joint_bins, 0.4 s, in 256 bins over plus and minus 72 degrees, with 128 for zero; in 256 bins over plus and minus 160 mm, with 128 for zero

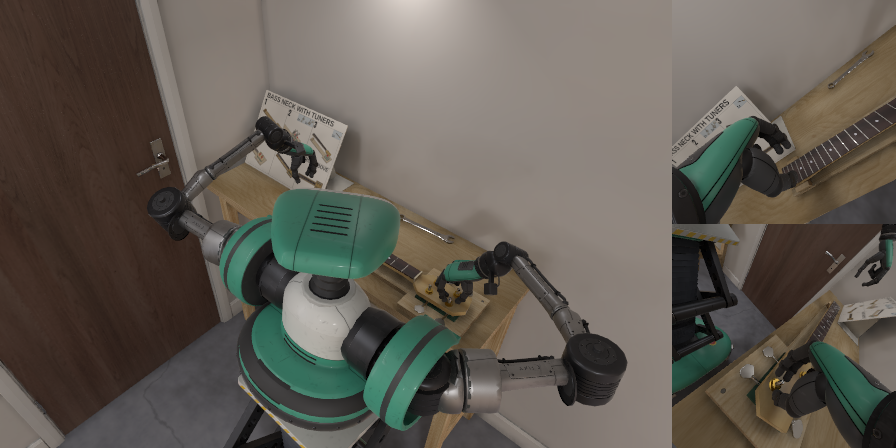R joints 100 50 -100 104 123 -61 -63, 428 -85 937, 1 0 -100, -27 96 0, 18, tips 15 30 124, 24 63 125, 6 64 125, -10 40 66, -22 39 59. L joints 113 103 -85 114 88 -75 11, 417 463 1080, -1 0 -100, -100 1 1, 33, tips 15 -23 124, 23 -71 125, 6 -71 125, -10 -40 66, -21 -39 60. Torso joints 249. Base. Camera -370 -400 1890, 56 51 -65, 68 -73 0

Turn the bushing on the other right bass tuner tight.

126 97 130 97 133 75 56 48 128 128 128 128 128 128 128 128 128 128 128 128 128 128 128 128 128 129 128 128 127 128 88 128 128 128 128 128 128 128 128 128 128 128 128 128 128 128 127 128 128 128
